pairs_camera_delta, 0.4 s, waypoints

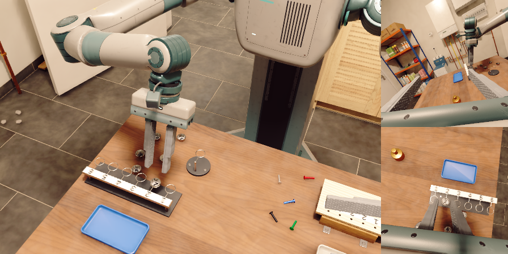R -75 84 873, -12 88 46, -93 -27 26, 32. L 229 162 603, -96 -13 23, 26 -45 86, 128. Camera 785, -1 -70 -71

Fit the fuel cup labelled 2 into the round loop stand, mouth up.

R: position x=-9 y=+42 z=+30 rotation rx=-0.3 ry=+0.7 rz=+0.1 | L: position x=+0 y=+0 z=+0 rotation rx=-0.1 ry=+0.0 rz=+0.0
